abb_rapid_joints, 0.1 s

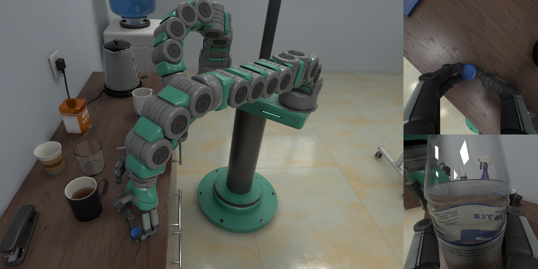R joints -33 17 28 28 -20 -25 62, 847 -25 87, 99 12 0, 12 -99 0, 36, tips 0 -29 146, 12 24 147, -12 24 147. L joints -6 28 -3 -1 -2 28 92, 917 62 20, 29 -2 -96, -17 -98 -3, 23, tips 0 18 144, 12 -21 147, -12 -22 145. Camera 1179 397 635, -68 -40 -61, -53 85 4
T_ROB_R: MoveAbsJ [-33.2,16.9,28.2,27.5,-20.3,-24.7,61.7], vmax, fine, tool0;
T_ROB_R: g_MoveTo 36.2;
T_ROB_R: Set_thumb [0.0,-29.2,145.7];
T_ROB_R: Set_index [11.5,24.1,146.8];
T_ROB_R: Set_middle [-11.5,24.1,146.8];
T_ROB_L: MoveAbsJ [-6.3,27.6,-2.9,-0.9,-1.7,28.0,92.0], vmax, fine, tool0;
T_ROB_L: g_MoveTo 22.7;
T_ROB_L: Set_thumb [0.0,18.5,144.5];
T_ROB_L: Set_index [11.5,-20.9,146.5];
T_ROB_L: Set_middle [-11.5,-21.8,145.2];

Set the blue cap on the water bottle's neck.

T_ROB_R: MoveAbsJ [-33.2,16.9,28.2,27.5,-20.3,-24.7,61.6], vmax, fine, tool0;
T_ROB_R: g_MoveTo 27.5;
T_ROB_R: Set_thumb [0.0,-24.2,145.7];
T_ROB_R: Set_index [11.5,19.1,146.8];
T_ROB_R: Set_middle [-11.5,19.1,146.8];
T_ROB_L: MoveAbsJ [-6.4,26.8,-2.9,-0.5,-1.3,28.1,92.1], vmax, fine, tool0;
T_ROB_L: g_MoveTo 5.8;
T_ROB_L: Set_thumb [0.0,9.3,141.6];
T_ROB_L: Set_index [11.5,-8.2,142.6];
T_ROB_L: Set_middle [-11.5,-19.4,145.2];
